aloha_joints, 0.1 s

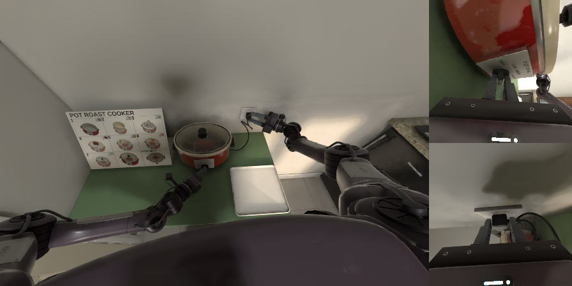R joints 45 44 -90 35 54 57 11, 641 -335 148, 64 77 0, 0 -1 -100, 36. L joints 41 40 -110 102 39 -15 113, 430 -26 60, 67 -66 -32, -7 -50 87, 14. Torso joints 854. Base. Head -12 54. Camera 127 -17 695, 57 -12 -81, -21 -98 0
[0.724, 0.699, -1.922, 1.784, 0.676, -0.268, 1.978, 0.13, 0.793, 0.771, -1.564, 0.604, 0.939, 0.995, 0.197, 0.33, 0.854, 0.000, 0.000, 0.000, -0.208, 0.941]

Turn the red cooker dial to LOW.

[0.724, 0.699, -1.921, 1.784, 0.676, -0.268, 1.978, 0.05, 0.793, 0.775, -1.574, 0.610, 0.942, 0.986, 0.192, 0.41, 0.853, 0.000, 0.000, 0.000, -0.206, 0.940]
